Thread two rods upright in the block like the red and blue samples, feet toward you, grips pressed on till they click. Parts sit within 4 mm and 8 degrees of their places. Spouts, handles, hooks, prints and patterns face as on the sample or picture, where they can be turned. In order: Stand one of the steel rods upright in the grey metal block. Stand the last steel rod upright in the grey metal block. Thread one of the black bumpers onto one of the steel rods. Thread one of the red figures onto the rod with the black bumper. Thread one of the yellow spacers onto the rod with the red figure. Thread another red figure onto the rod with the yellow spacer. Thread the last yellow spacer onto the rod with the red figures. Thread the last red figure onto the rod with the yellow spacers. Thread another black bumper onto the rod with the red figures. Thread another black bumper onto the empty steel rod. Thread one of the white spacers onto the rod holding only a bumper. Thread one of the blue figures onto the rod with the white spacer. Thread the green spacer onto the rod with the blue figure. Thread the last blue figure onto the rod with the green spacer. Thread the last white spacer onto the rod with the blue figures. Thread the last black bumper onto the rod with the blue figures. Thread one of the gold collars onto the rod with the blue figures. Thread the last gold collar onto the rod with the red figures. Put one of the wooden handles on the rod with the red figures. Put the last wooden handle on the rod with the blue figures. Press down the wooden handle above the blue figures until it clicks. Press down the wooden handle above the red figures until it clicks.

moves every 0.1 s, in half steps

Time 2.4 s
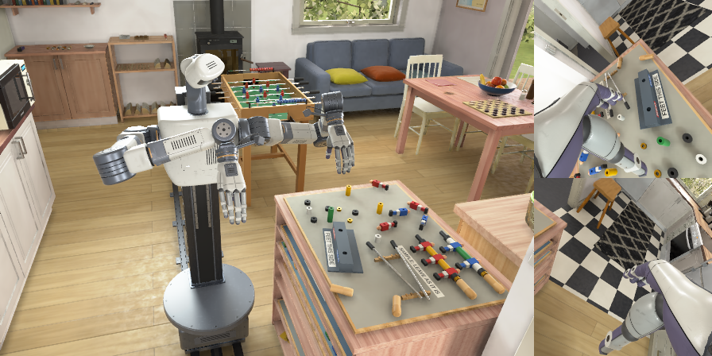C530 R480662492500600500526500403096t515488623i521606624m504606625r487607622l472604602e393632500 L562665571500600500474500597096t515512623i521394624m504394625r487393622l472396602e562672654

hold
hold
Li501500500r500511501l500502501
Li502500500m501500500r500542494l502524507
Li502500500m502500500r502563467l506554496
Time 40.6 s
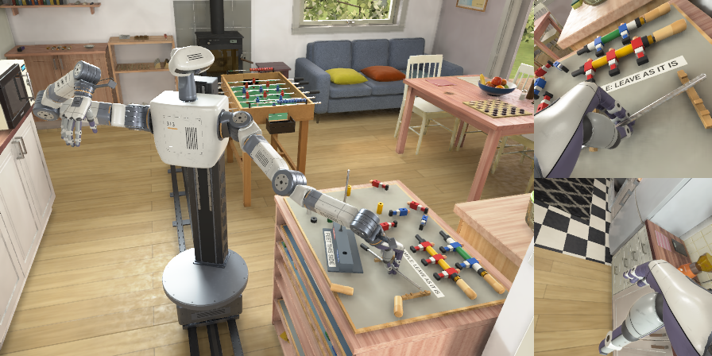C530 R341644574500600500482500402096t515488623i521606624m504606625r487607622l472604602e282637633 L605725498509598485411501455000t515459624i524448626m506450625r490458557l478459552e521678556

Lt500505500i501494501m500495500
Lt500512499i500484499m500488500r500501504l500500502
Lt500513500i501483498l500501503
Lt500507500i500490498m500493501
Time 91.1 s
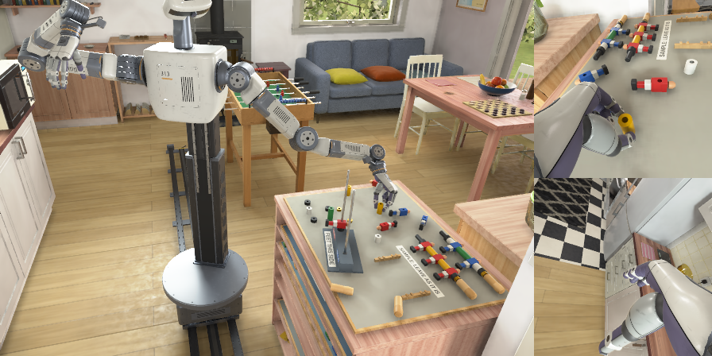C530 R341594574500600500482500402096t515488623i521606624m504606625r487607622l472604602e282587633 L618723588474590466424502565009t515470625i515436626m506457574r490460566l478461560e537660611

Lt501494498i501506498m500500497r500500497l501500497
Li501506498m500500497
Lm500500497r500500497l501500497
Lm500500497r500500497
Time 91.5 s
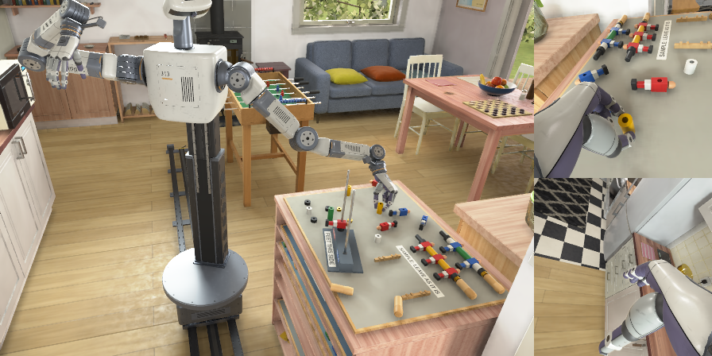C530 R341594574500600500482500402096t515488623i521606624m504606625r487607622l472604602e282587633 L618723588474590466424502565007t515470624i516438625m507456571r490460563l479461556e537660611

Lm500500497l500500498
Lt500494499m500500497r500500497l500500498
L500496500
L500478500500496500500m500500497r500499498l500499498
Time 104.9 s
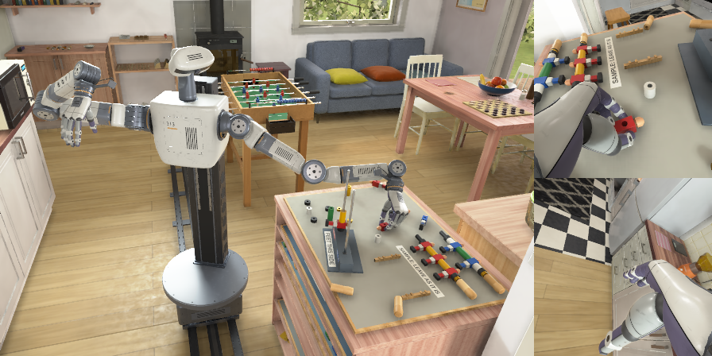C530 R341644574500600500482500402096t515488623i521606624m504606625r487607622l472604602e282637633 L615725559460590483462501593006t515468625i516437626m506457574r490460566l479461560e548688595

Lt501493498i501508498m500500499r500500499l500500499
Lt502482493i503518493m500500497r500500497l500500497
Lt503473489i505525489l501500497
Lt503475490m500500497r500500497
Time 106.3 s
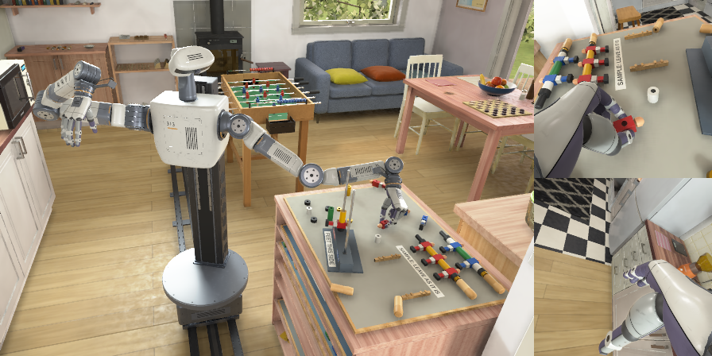C530 R341644574500600500482500402096t515488623i521606624m504606625r487607622l472604602e282637633 L615722559462590478452501588004t515466624i515439625m506456564r490459557l478459552e544692592

L488482503497464499500
L481480504496462500500
L475476505496462500500i505526489r499498499e446532455
L472472507495460499500
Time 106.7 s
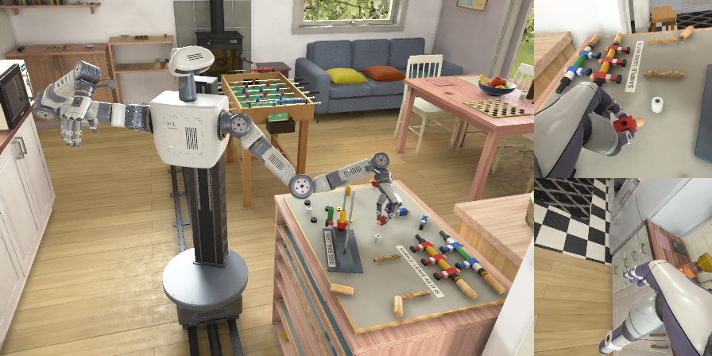C530 R341644574500600500482500402096t515488623i521606624m504606625r487607622l472604602e282637633 L612717560470589466429503571004t515466624i515439625m506455563r490458556l478458551e534700584

L467470507495460499500
L465470507495462499500
L462470506495462496500
L462470506495462496500
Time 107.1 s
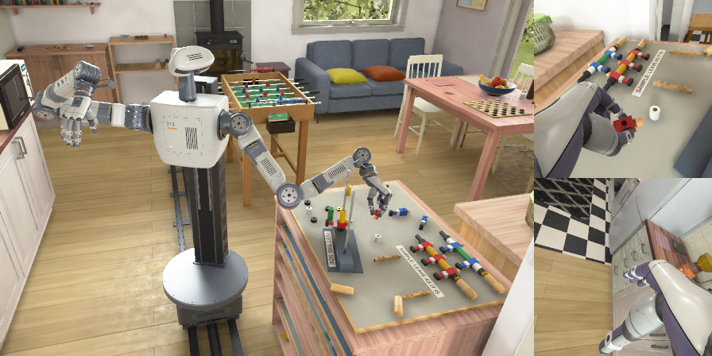C530 R341644574500600500482500402096t515488623i521606624m504606625r487607622l472604602e282637633 L605711561484588456412508547004t515466623i515439625m506455563r490457556l478458551e522705575

L460468507494462497500
L460466507495462496500
L457466506494462494500
L455466505494462494500
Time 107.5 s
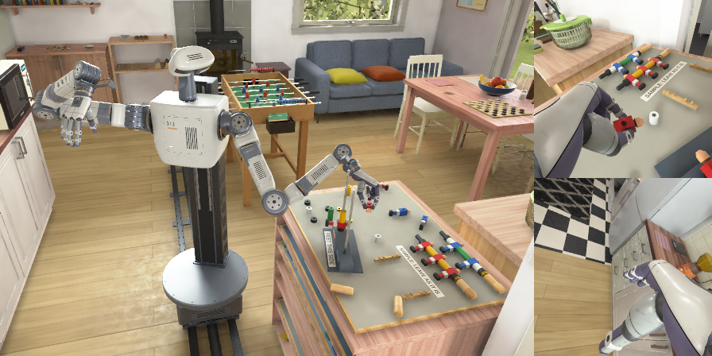C530 R341644574500600500482500402096t515488623i521606624m504606625r487607622l472604602e282637633 L596703562501586450403513519004t515466623i515439625m506455563r490457556l478458551e508708568

L455466505496462493500
L454464504496462493500
L454464504497462495500
L454464501499460494500
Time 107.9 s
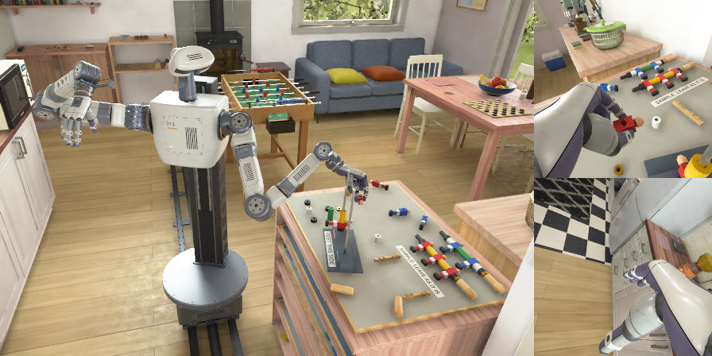C530 R341644574500600500482500402096t515488623i521606624m504606625r487607622l472604602e282637633 L587696563520584450402518490004t515466623i515439625m506455563r490457556l478458551e493709562

L456462500499462494500
L455458498500462496500
L454454496500460496500
L455454494501460497500
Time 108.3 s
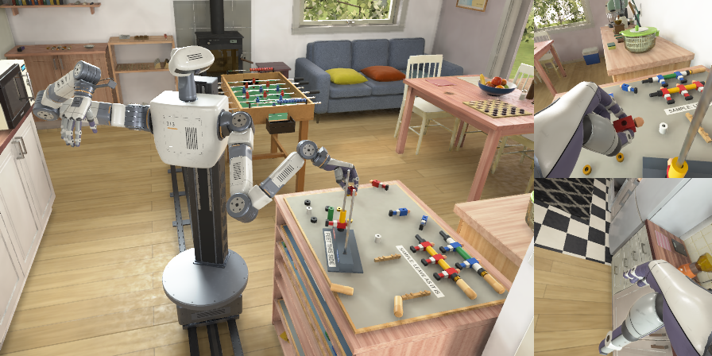C530 R341644574500600500482500402096t515488623i521606624m504606625r487607622l472604602e282637633 L578687563537583458410522462004t515466623i515439625m506455563r490457556l478458551e477705556

L456450491502460499500
L458446487501462502500
L461440481500462504500e472458475
L464434477500462507500e507468480
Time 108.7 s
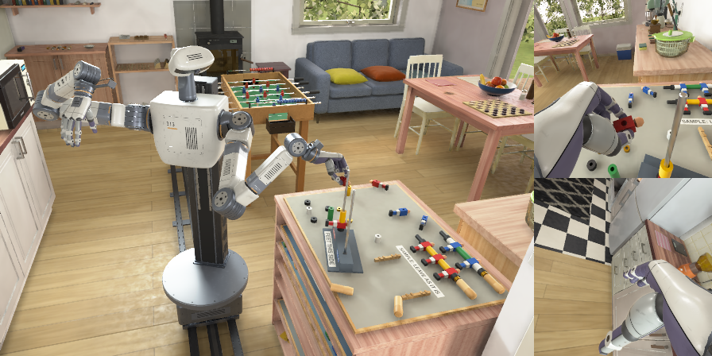C530 R341644574500600500482500402096t515488623i521606624m504606625r487607622l472604602e282637633 L569675561547583470424521438004t515466623i515439625m506455563r490457556l478458551e467697551

L470426469496464514500e543466475
L475418461495466519500e550436462
L485414453491470524500e542400453
L495422452489476525500
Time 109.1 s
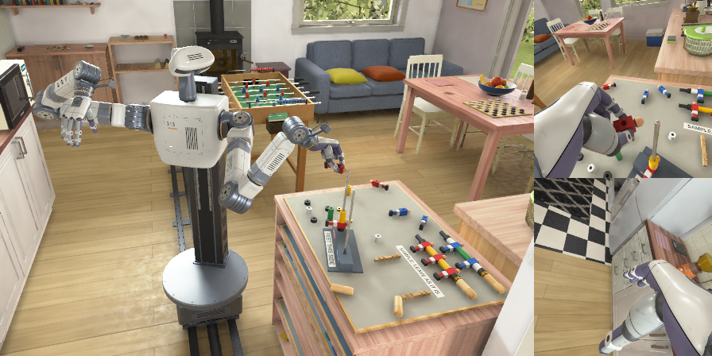C530 R341644574500600500482500402096t515488623i521606624m504606625r487607622l472604602e282637633 L564658553544587478440510420004t515466623i515439625m506455563r490457556l478458551e475684544

L505442460492480518500
L510468473494486510500
L509490488498492504500
L504498495
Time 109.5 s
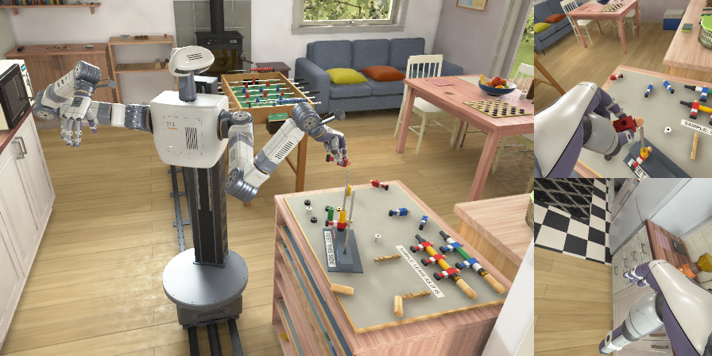C530 R341644574500600500482500402096t515488623i521606624m504606625r487607622l472604602e282637633 L565650547538590479450501414004t515466623i515439625m506455563r490457556l478458551e480671540

hold
hold
L509504492499502498500
L521506484
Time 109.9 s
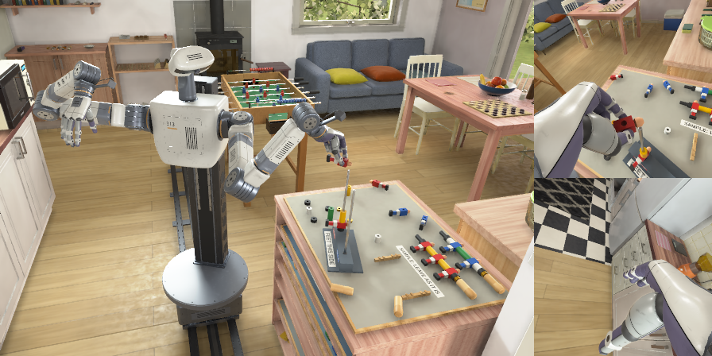C530 R341644574500600500482500402096t515488623i521606624m504606625r487607622l472604602e282637633 L565650547539590478449501414004t515466623i515439625m506455563r490457556l478458551e481671540

L524508482500500496500
L519508485
L511512491499498498500t503476490i505526488
L503518498499494498500
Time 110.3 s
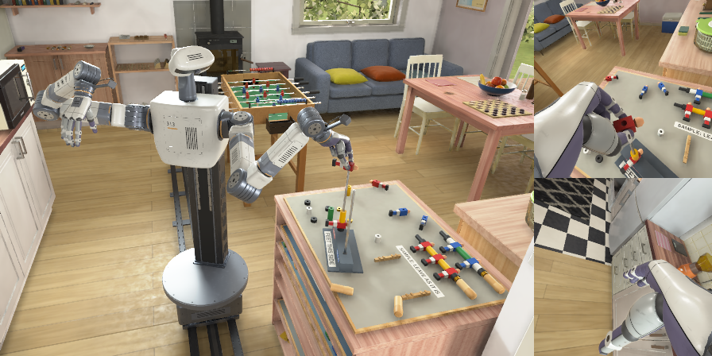C530 R341644574500600500482500402096t515488623i521606624m504606625r487607622l472604602e282637633 L569652543541589478450502414004t515466623i515439625m506455563r490457556l478458551e482672540

L500530500499490498500
L500542500500486500500
L499566498501478502500
L501588497500472500500
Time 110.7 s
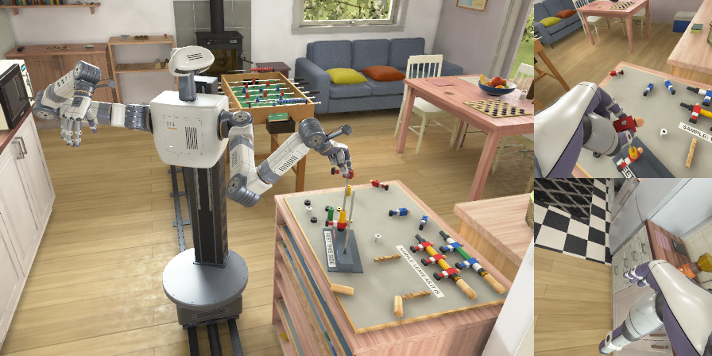C530 R341644574500600500482500402096t515488623i521606624m504606625r487607622l472604602e282637633 L570661544543589483460502409004t515466624i516439625m506455563r490457556l478458551e482679542

L501606497500466500500
L501608497500464500500
L499600498501466502500
L499586498500472500500
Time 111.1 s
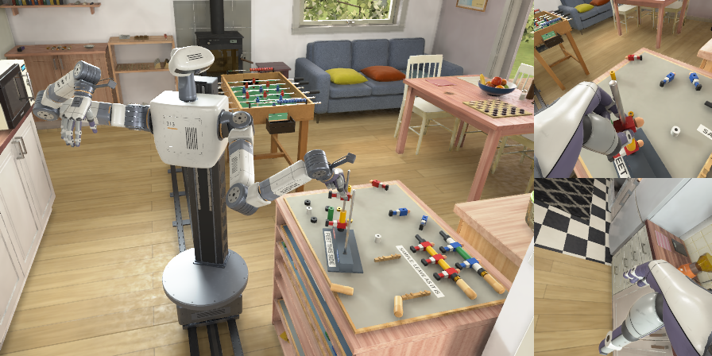C530 R341644574500600500482500402096t515488623i521606624m504606625r487607622l472604602e282637633 L570684543546589495484502401004t515466624i516439625m506455563r490457556l478458551e481691547

L499564498500478500500
L500538500500486500500t503481493i504520492
L501516502t501494498i501507498
L500504500t500501500i499499500
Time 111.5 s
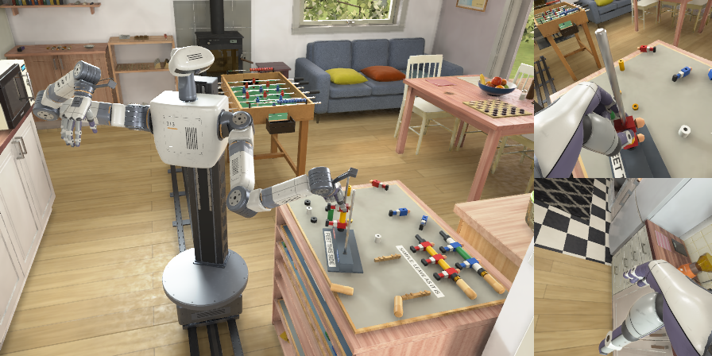C530 R341644574500600500482500402096t515488623i521606624m504606625r487607622l472604602e282637633 L570694544547588500495503400005t515467624i517439625m506455563r490457556l478458551e481694549

Lt500503500i499497500
Lt500504500i499495500
Lt500509500i499492500m500499503r500502504l501502502
Li499495500m500500506l501503503
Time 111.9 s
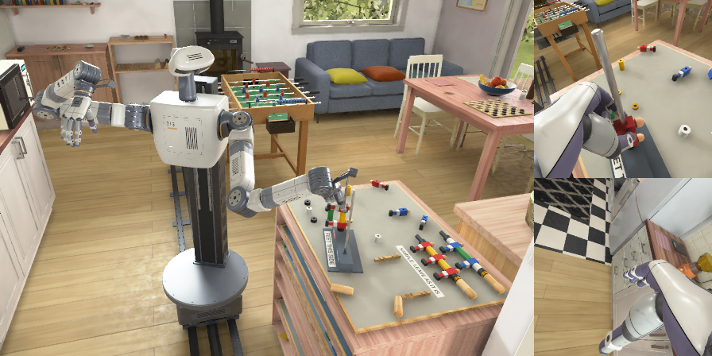C530 R341644574500600500482500402096t515488623i521606624m504606625r487607622l472604602e282637633 L570694543547588500495503400013t514472624i515432625m506455564r490457557l478459552e481694549

Lt501504501m500500506r500502507l500501504
Lm500501504r500500504l500500503
Lm500500502r500500502
Lm500500502r500500502l501500502
Lm500500502
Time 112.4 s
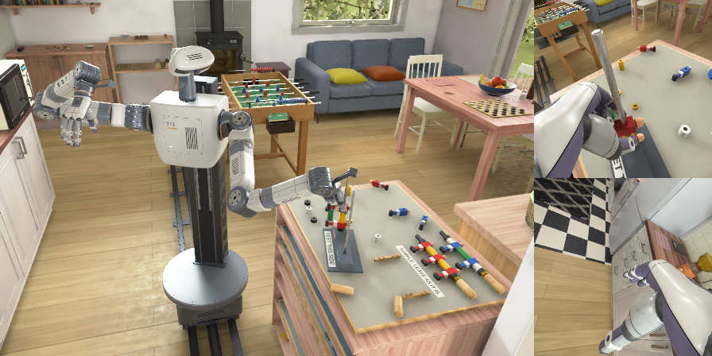C530 R341644574500600500482500402096t515488623i521606624m504606625r487607622l472604602e282637633 L570694543547588500495502400018t515476625i515430625m506456571r490459564l479460557e481694549

Lm500500502r500500502l500500502
L497498499m500500502r500500502l500500502
L479492500m500500502
L460482507498502501500t500503500i500497500r500501501
L455468533497508499500m500500502l501500501
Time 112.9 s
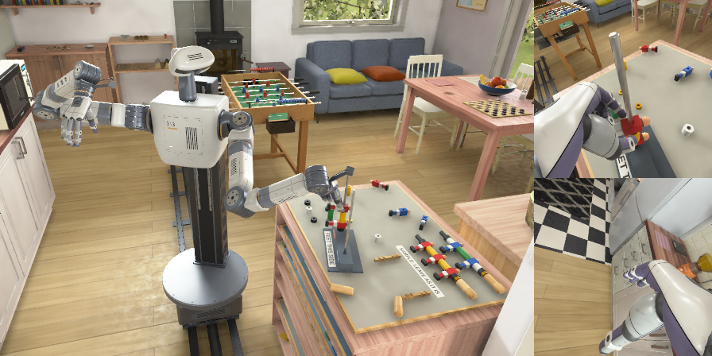C530 R341644574500600500482500402096t515488623i521606624m504606625r487607622l472604602e282637633 L567692544547589500495502400018t515476625i515430625m507456573r490459566l478461559e478694549

L459458565496512500500
L480466590496514500500
L503484602498512501500
L519504605500508500500
